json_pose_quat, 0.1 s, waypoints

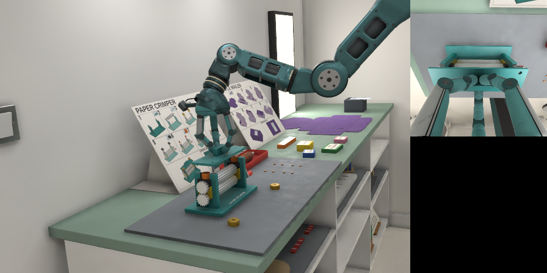R 594 -52 1019, -5 3 -100, -83 -56 3, 12, tips 0 -12 150, 10 5 150, -17 10 153. Base. Camera 560 1089 1277, 6 -98 -19, -100 -4 -7
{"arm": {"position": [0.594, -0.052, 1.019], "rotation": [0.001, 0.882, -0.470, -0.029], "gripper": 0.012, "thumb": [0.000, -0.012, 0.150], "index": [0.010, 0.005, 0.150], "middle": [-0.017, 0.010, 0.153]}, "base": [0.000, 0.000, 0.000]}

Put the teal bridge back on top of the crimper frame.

{"arm": {"position": [0.595, -0.052, 1.019], "rotation": [0.003, 0.883, -0.468, -0.034], "gripper": 0.000, "thumb": [0.000, -0.006, 0.147], "index": [0.001, 0.001, 0.144], "middle": [-0.002, 0.002, 0.144]}}
